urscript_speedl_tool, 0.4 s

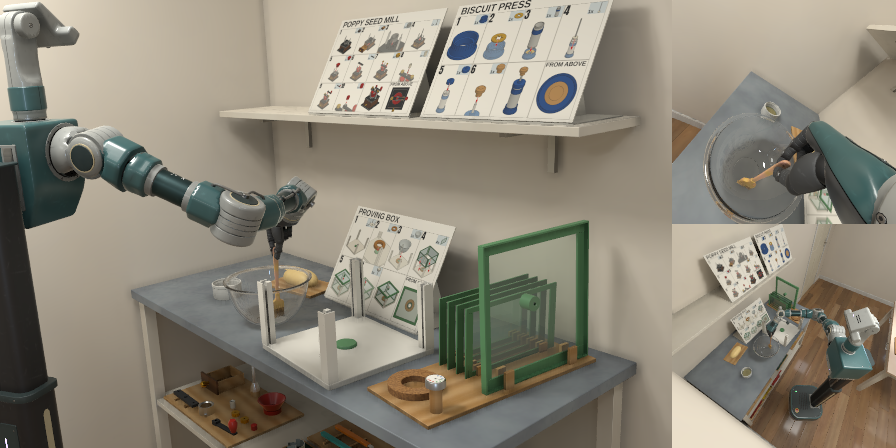R -190 499 1809, -9 99 11, -46 -14 88, 0, tips 16 38 124, 16 53 125, 7 45 63, -10 43 56, -22 41 51. Base. Camera 710, -1 23 97, 100 5 0

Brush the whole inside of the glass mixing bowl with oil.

speedl(in_tool([-0.011, -0.061, 0.012, 0.36, 0.00, -0.01]), a=5)
rq_move(254)
set_thumb([0.000, 0.000, 0.000])
set_index([0.000, 0.000, 0.000])
set_middle([0.000, 0.000, 0.000])
set_ring([0.000, 0.000, 0.000])
set_little([0.000, 0.000, 0.000])
set_base([0.000, 0.000, 0.000])
